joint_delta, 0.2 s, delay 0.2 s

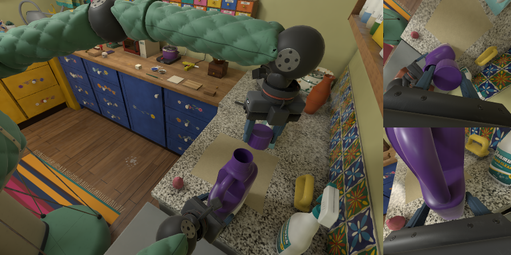R joints -66 120 43 113 -153 15 -108, 826 -310 84, 70 44 -56, 53 -85 0, 84. L joints 110 -10 -106 44 116 -90 126, 920 -264 325, 1 0 -100, 96 -26 0, 56. Torso joints 681. Camera 660 -535 639, 21 72 -66, 97 -24 5

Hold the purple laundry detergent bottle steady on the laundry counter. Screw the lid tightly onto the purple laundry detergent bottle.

R502502497499503500500490 L512515498573508523550491
